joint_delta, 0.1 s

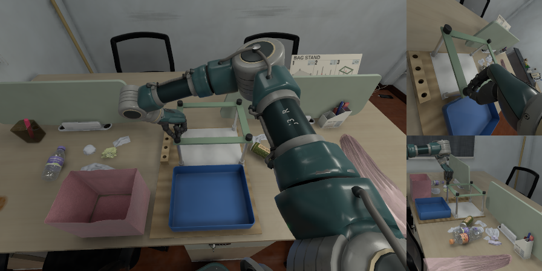R joints 98 22 -113 88 77 -102 134, 558 -115 984, -13 -4 -99, 32 -95 0, 2, tips 15 36 124, 24 53 126, 7 52 126, -9 40 66, -21 39 59. Torso joints 751. Base. Head -24 49. Camera 126 -34 1469, 60 -27 -76, -41 -91 0

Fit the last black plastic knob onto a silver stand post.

R487498496493491509502498t500505500i500497500m500498500r500500499l500500500 B500500500
